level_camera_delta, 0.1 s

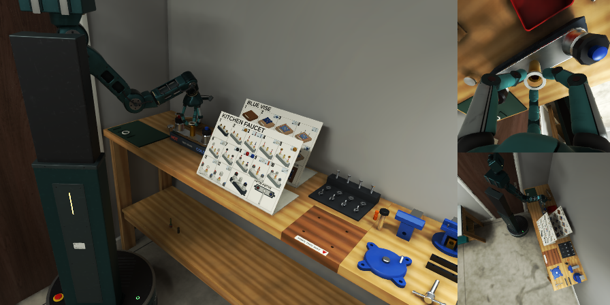R -148 655 1611, 0 100 0, -21 0 -98, 35, tips 0 -23 152, 23 13 152, -25 15 152. Base. Camera 791, 2 45 89, 100 -5 0

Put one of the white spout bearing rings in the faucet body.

R502505501500500500485t500507497i493496497m509495497 B500500500
